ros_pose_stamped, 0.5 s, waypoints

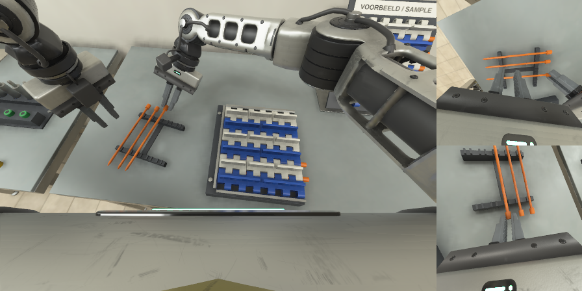R 436 148 44, -35 47 -81, 32 87 37, 11. L 330 251 121, 0 0 -100, 78 -62 0, 21. Base. Head 0 63. Camera 103 1 426, 46 0 -89, 0 -100 0
right_pose: {position: {x: 0.4356, y: 0.1483, z: 0.0437}, orientation: {x: -0.120, y: -0.944, z: -0.221, w: 0.214}}
right_gripper: {position: 0.0107}
left_pose: {position: {x: 0.3304, y: 0.2513, z: 0.1214}, orientation: {x: -0.900, y: -0.436, z: 0.001, w: 0.002}}
left_gripper: {position: 0.0208}
base: {forward: 0.0000, left: 0.0000, turn_left: 0.000}
head: {pan: 0.000, tilt: 1.098}

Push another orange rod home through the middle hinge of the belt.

right_pose: {position: {x: 0.4067, y: 0.0484, z: 0.0799}, orientation: {x: -0.235, y: -0.927, z: -0.215, w: 0.198}}
right_gripper: {position: 0.0077}
left_pose: {position: {x: 0.3305, y: 0.2506, z: 0.1215}, orientation: {x: -0.900, y: -0.436, z: 0.000, w: 0.002}}
base: {forward: 0.0000, left: -0.0001, turn_left: 0.000}
head: {pan: 0.001, tilt: 1.096}
